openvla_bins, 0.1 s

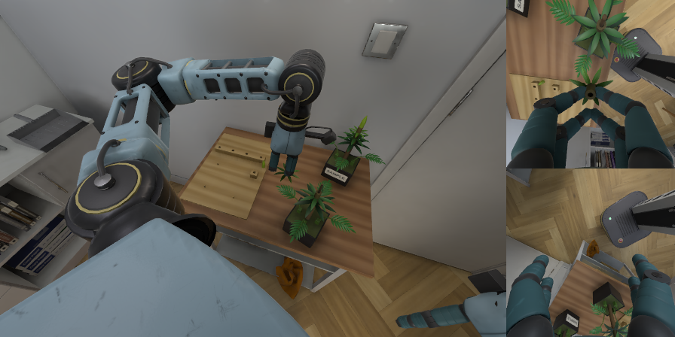R 306 244 301, 0 64 77, -98 15 -13, 112, tips 19 -66 131, 19 66 131, -19 66 131, -19 -66 131. L 68 -4 480, -5 63 77, -20 75 -63, 7, tips 18 12 130, 19 -12 130, -19 -4 131, -19 5 131. Base. Head 49 50. Camera 637, 0 -65 -76

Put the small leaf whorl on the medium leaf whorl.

128 128 128 128 128 128 255 128 128 128 128 128 128 128 128 128 128 128 128 135 131 127 128 129 129 0 128 128 128 128 128 128 128 128 128 128 128 128 128 128 128 128 128
